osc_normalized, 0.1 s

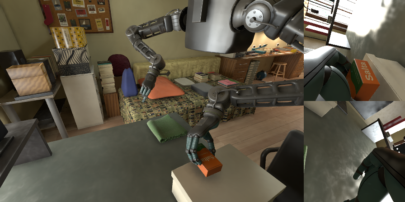R 373 -71 207, 32 -17 -93, 60 79 6, 30, tips 15 15 125, 15 78 125, 6 44 75, -10 40 66. L 354 370 173, 15 57 -81, -99 13 -9, 53, tips 13 -10 124, 21 -78 125, 4 -79 125, -12 -79 121. Base. Camera 639 584 563, -38 -80 -47, -90 43 -2

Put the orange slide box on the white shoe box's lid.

[-0.077, 0.064, -0.066, -0.050, -0.030, 0.087, 0.37, 0.000, 0.000, 0.000, 0.000, 0.000, 0.000, 0.000, 0.000, 0.000, 0.000, 0.000, 0.000, -0.013, 0.055, -0.035, 0.003, -0.002, 0.012, 0.19, 0.000, 0.000, 0.000, 0.000, 0.000, 0.000, 0.000, 0.000, 0.000, 0.000, 0.000, 0.000, 0.000, 0.000, 0.000]
